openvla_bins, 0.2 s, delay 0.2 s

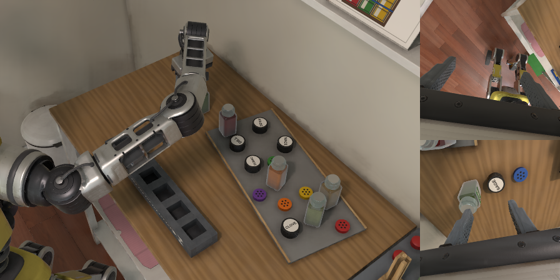R -61 -167 1507, -11 54 83, -83 41 -38, 60. L -659 -262 1328, 0 67 74, 95 23 -21, 110. Base. Camera 1973, 0 -67 -74

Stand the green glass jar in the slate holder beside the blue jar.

133 126 137 129 127 129 140 128 128 128 128 128 128 255 128 128 128
